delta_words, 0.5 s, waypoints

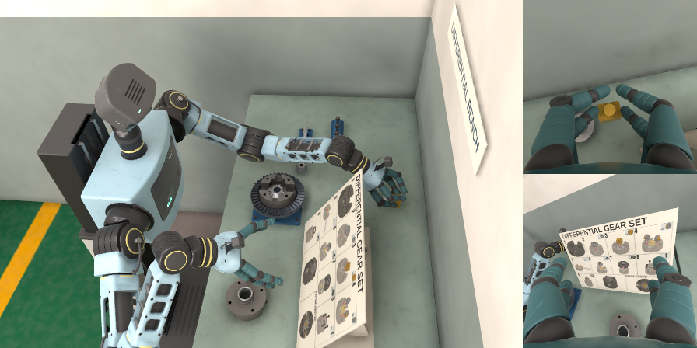R -59 912 573, 84 48 25, 9 33 -94, 112, tips 19 -66 131, 19 66 131, -19 66 131, -19 -66 131. L 301 1119 873, 75 59 -30, -38 0 -93, 7, tips 19 15 127, 19 -7 125, -19 -23 130, -19 23 130. Base. Camera 1223, -6 75 66, 100 8 0

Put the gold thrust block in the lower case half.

R right 0 tipaway 0 L left 173 up 56 away 59 ccw 2 open 1t500500500i500500500m500518494r500483494 B500500500
